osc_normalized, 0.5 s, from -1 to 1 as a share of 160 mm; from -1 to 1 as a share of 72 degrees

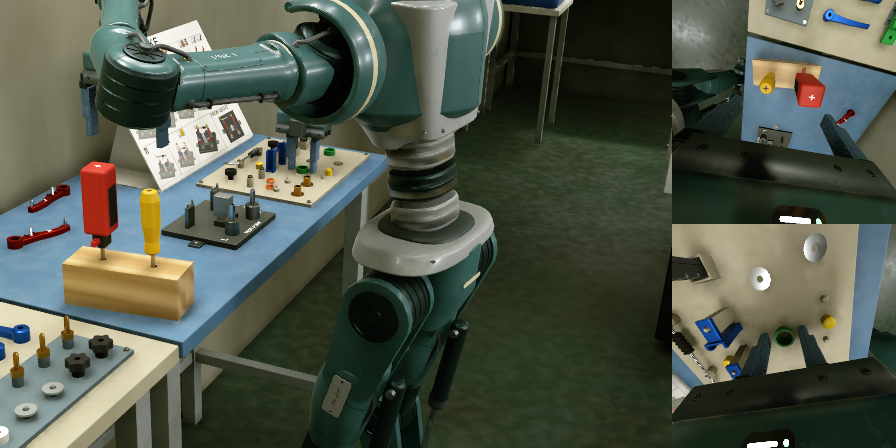R 421 -322 15, 0 1 -100, -98 -18 0, 39. L 311 330 274, 0 0 -100, 98 18 0, 110. Base. Camera -678 1374 734, 47 -79 -39, -85 -53 4

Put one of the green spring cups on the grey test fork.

[0.000, 0.000, 0.000, 0.000, 0.000, 0.000, 1.00, 0.000, 0.000, 0.000, 0.000, 0.000, 0.000, -1.00, 0.000, 0.000, 0.000]
